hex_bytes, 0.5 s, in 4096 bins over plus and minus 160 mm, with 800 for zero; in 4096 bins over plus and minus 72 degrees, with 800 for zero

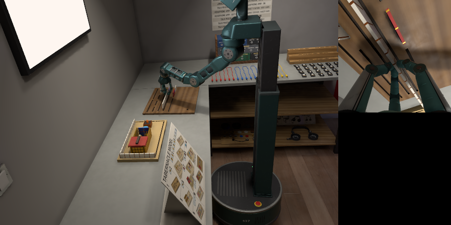R -127 927 1984, 0 100 0, 34 0 -94, 2, tips 0 -7 152, 12 7 153, -6 4 151. Base. Camera 992, -6 48 87, 99 11 0

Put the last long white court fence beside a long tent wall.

7D684F749800800800FBE800800800800800800800800800800800800
